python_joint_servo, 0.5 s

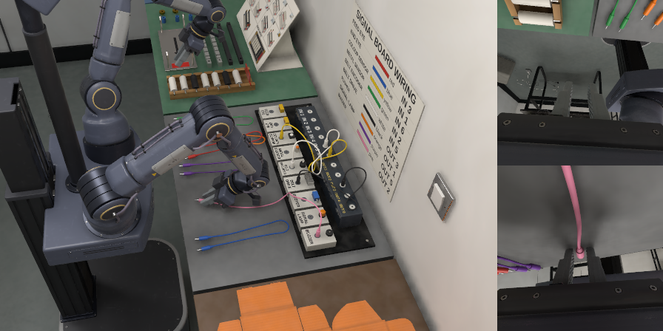R joints -18 63 -17 95 19 68 19, 337 -61 16, -66 26 -71, -36 -93 0, 18. L joints 13 22 -10 92 -25 93 -12, 320 403 217, -56 0 -83, 1 -100 0, 22. Torso joints 522. Base. Camera 213 -1123 1328, 16 66 -73, 98 -21 3
right.servo_j([-0.317, 1.094, -0.293, 1.650, 0.337, 1.186, 0.334])
right.gripper.move(0.018)
left.servo_j([0.227, 0.377, -0.177, 1.605, -0.437, 1.631, -0.214])
left.gripper.move(0.022)
torso.move(0.522)
base.move(0.000, 0.000, 0.000)

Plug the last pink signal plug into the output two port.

right.servo_j([-0.348, 1.038, -0.302, 1.663, 0.319, 1.179, 0.340])
right.gripper.move(0.000)
